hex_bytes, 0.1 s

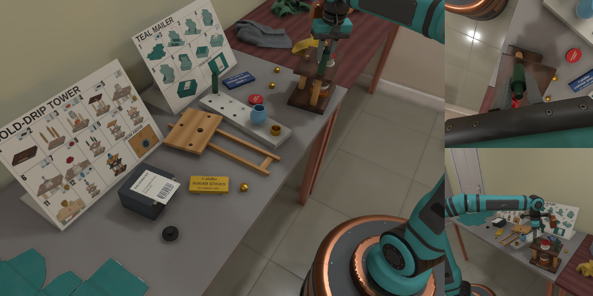R 334 601 998, 0 100 0, -100 0 -6, 23. Camera 821, 0 72 70, 100 0 0

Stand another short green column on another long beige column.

7FF80181F800800800FFF
